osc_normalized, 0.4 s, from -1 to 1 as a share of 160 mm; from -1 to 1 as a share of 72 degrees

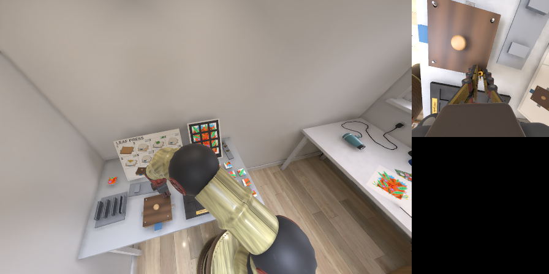R 395 413 69, 1 1 -100, 90 44 1, 11. Base. Camera 56 192 924, 68 -4 -73, -6 -100 0

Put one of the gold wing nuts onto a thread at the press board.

[0.002, 0.004, -0.014, 0.011, 0.008, -0.651, 1.00, 0.000, 0.000, 0.000]
